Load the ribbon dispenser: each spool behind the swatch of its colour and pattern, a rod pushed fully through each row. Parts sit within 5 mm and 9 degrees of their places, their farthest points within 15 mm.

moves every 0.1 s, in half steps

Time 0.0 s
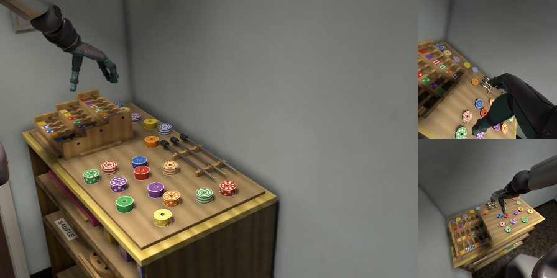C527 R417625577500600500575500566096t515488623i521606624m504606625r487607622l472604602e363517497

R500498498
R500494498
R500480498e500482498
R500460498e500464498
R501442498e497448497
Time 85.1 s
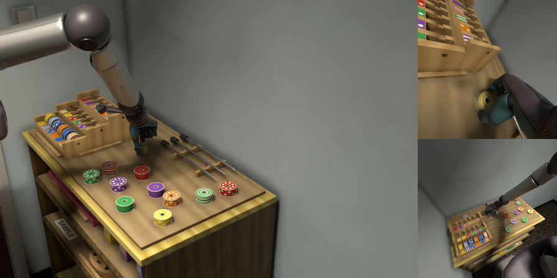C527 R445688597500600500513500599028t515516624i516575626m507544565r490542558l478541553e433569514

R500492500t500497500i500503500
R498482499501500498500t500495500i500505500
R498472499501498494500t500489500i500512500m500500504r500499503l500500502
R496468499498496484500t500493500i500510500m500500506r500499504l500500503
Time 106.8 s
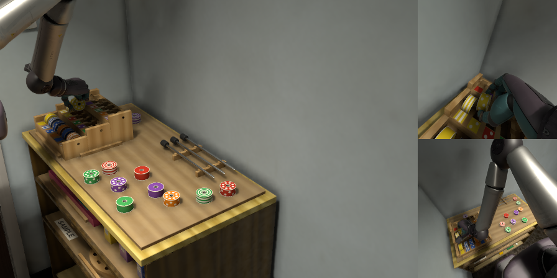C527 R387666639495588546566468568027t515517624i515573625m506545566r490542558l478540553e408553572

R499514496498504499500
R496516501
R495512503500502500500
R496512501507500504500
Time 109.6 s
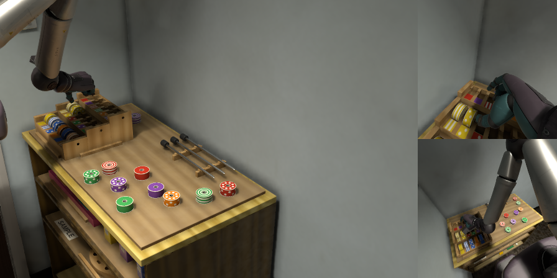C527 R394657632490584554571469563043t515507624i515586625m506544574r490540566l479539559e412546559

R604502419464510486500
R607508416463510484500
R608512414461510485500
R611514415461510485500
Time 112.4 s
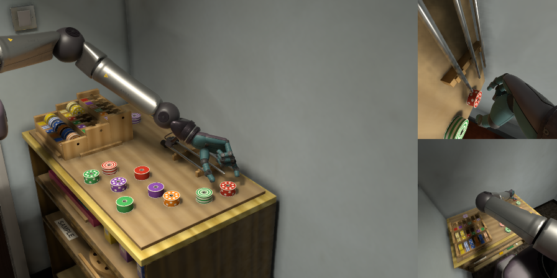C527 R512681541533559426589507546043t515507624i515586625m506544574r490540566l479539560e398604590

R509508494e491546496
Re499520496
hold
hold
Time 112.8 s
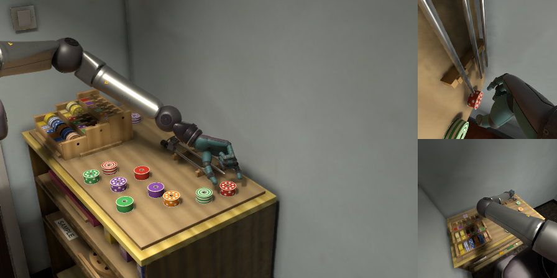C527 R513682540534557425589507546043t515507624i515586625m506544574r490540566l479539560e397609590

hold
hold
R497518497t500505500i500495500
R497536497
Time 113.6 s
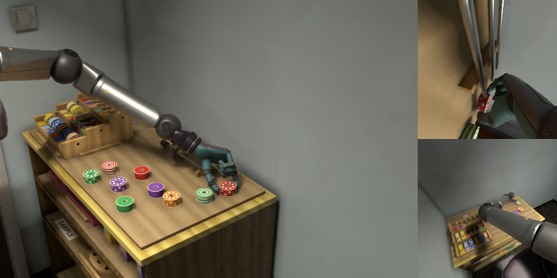C527 R513689540534557425589507546031t515514624i515577625m506544574r490540566l479539560e396617588

Rt500504500i500495500
Rt500504500i500495500
Rt500504500i500495500
Rt500502500i500497500
Rt501506499i501494499m500500497r500500497l500500498
R500496498
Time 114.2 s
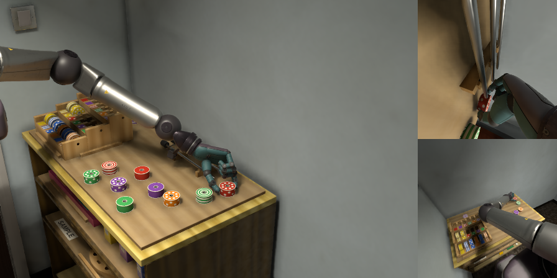C527 R513689540534557425589507546027t515516624i515574626m506544574r490540566l479539559e395618588

R500484498t501507499i501493499m500500497r500500497l501500497
R498470499t500507499m500500497r500500497
R492458502502500501500m500500497r500500497l501500498
R482454509505500503500m500500497r500500497l500500498
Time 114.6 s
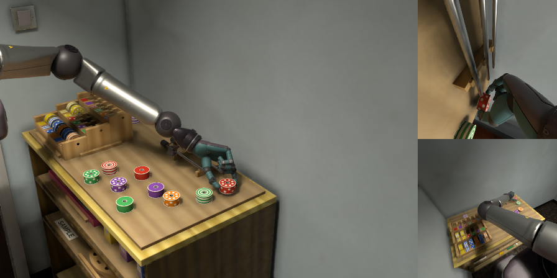C527 R513686540534557425588507546026t515517624i515573626m506544569r490540562l479539556e396612589

R462458522511498503500
R443462537516496506500m500500497r500501498l500501498
R421462555523494509500
R402458571528490512500
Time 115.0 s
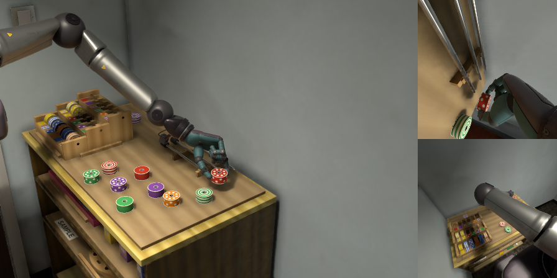C527 R505680545534563430588506548026t515517624i515573626m506544566r491541559l479540554e401587589

R390456581530488513500
R385454586532488513500
R383454586532488515500
R385454584532488515500
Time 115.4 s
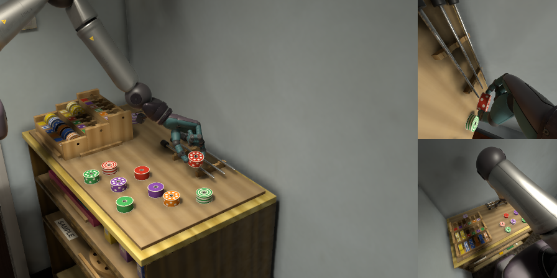C527 R488673559533576444584503554026t515517624i515573626m507544566r491541559l479540553e401558582

R384454582532490515500
R384456580532490515500
R384458580532490515500
R386458580532490515500
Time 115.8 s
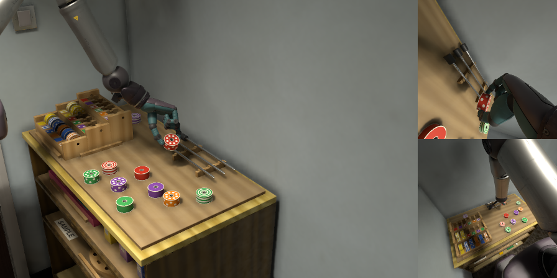C527 R469667573530587461580499559026t515517624i515573626m507544566r491541559l479540553e396541573

R386458580532490515500
R386458580534490514500
R386458580534488514500
R386458580532488515500
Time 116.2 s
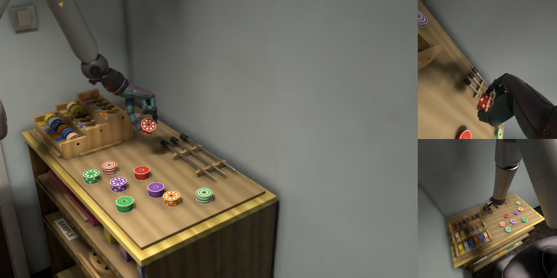C527 R453661585526594476578495563026t515517624i515573626m507544566r491541559l479540553e392530565

R386460580532488515500
R384462580532488515500
R384464580534488514500
R384464580534488514500e492480469
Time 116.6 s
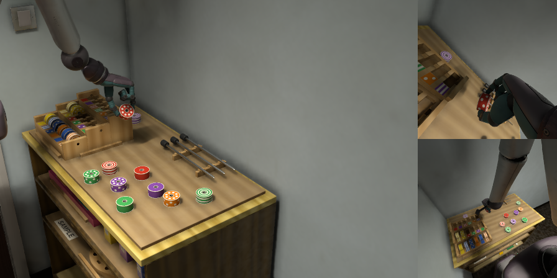C527 R433655601519598497573488567026t515517624i515573626m507544566r491541559l479540553e388523559

R386466580534488514500
R386468580534488514500
R386474580535488516500
R388478579535488516500
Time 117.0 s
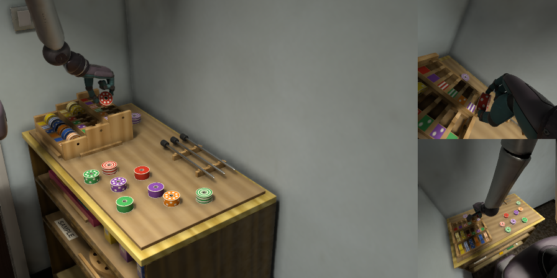C527 R416650613512598514571481568026t515517624i515573626m507544566r491541559l479540553e387521557

R393486576534488514500
R403494567532490513500
R417508555528490514500
R434522543526492512500
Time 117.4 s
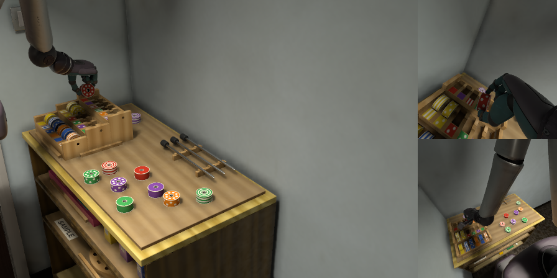C527 R398648627502594534568474569026t515517624i515573626m507544566r491541559l479540553e389525561

R457544527521492509500
R479564514516494506500
R492574502514496505500
R499572496511498503500
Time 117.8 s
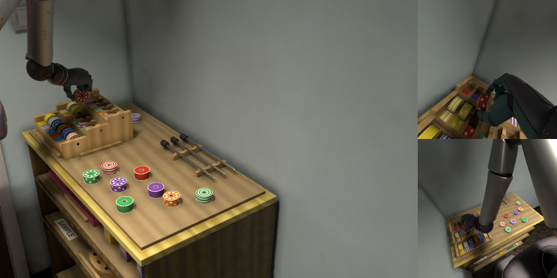C527 R392657631497590543567470568026t515517624i515573626m507544566r491541559l479540553e398537568

R499560494
R497546495504498501500
R497528497
R500514498
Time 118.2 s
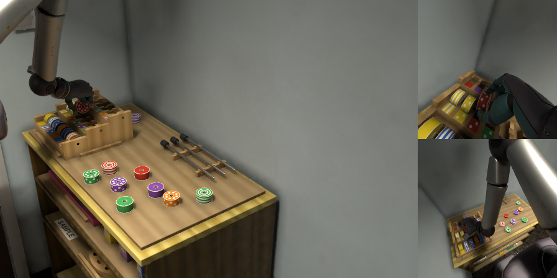C527 R392665631495589546566468568026t515517624i515573626m507544566r491541559l479540553e403547572

hold
hold
hold
R500506498500502500500
R500514500500504500500
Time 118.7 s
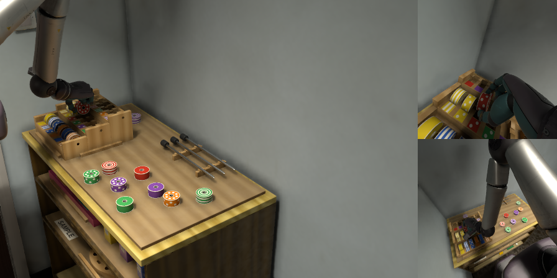C527 R392666631495589546566468568026t515517624i515573626m507544566r491541559l479540553e404548572

R497516503
R495512505
R498510500507502502500
R503512495513500509500
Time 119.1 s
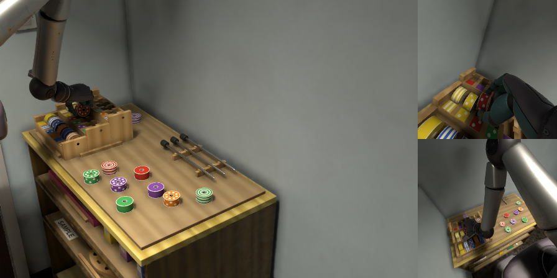C527 R392669632496588546568468567026t515517624i515573626m507544566r491541559l479540553e404551574

R509510487523500517500t501507500i500493499r499501499
R511508485530500521500
R509504485525500519500
hold
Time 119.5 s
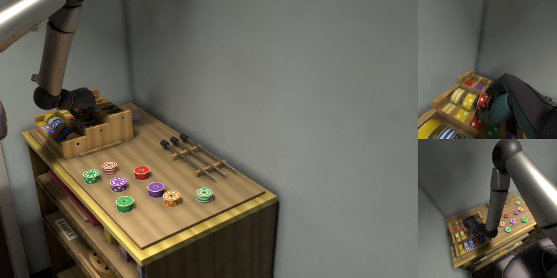C527 R393670631488581558571466562026t515517625i515574626m507544566r490542558l479540553e412558570

hold
hold
hold
hold
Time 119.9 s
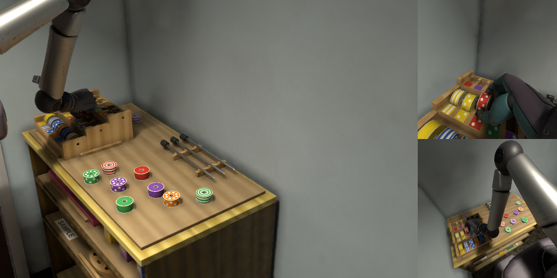C527 R393670631486579560571466561026t515518625i515574626m507544566r490542558l479540553e413559569

hold
hold
hold
hold
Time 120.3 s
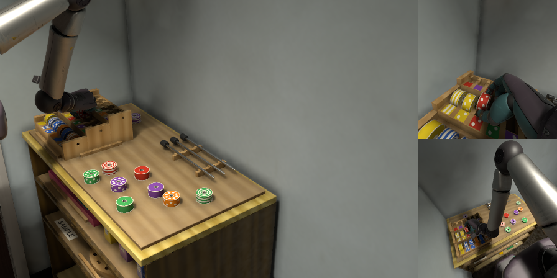C527 R393670631486579560571466561026t515518625i515574626m507544566r490542558l479540553e413559569

hold
hold
hold
hold
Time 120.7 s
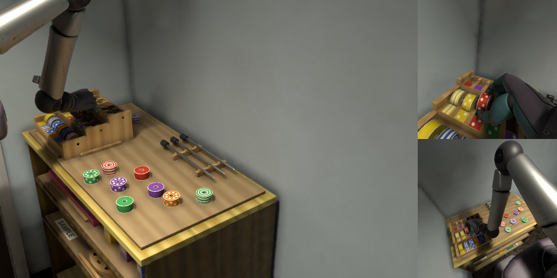C527 R393670631486579560571466561026t515518625i515574626m507544566r490542558l479540553e413559569

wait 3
Rt500503500i500496500
R500498498t500501500i500499500
R500496498t500498500i500502500
R500496498t500496500i500505500
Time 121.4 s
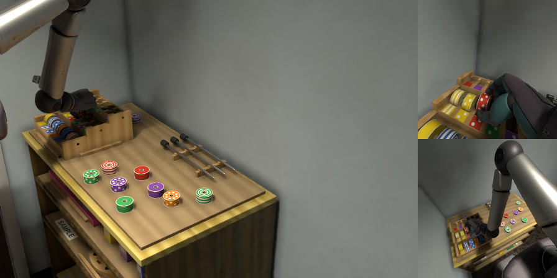C527 R393670630486579560571466561028t515516625i515575626m507544566r490542558l479540553e413559569

R500494498t500490500i500512500m500500502r500500502l500500502
R500492498t500490500m500500505r500498503l500500503
R500480498t500494499m500500506r500497504l500500503
R500464498501496496500t500499499m500500505r500498503
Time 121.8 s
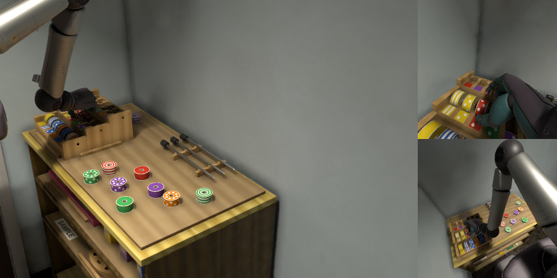C527 R393669630486579560571466561043t515506625i515586626m507543570r490540561l478540556e413558569

R500442498499490486500m500500504r500500502l500500502
R497424497496482476500r500500502
R497414497496476468500
R499414494495472462500r500500502l500500501
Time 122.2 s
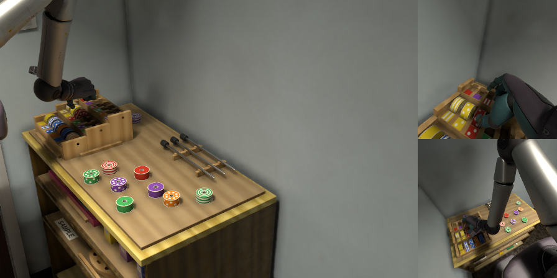C527 R393659630490581558563460567043t515507624i515587626m506543574r490539564l478540558e408547566

R505428486494472460500
R509444477494470460500r500501501l500499501
R517466467494470460500r500501501
R522482457494470458500l501499501
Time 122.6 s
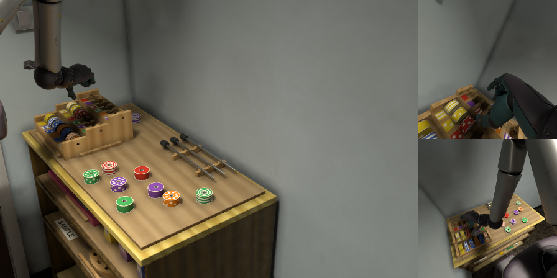C527 R395649628499584554541451577043t515507624i515587626m506543574r490540566l478540559e402535562

R527498450494470458500
R530510445496470458500
R535520440496470460500
R536528436494470460500
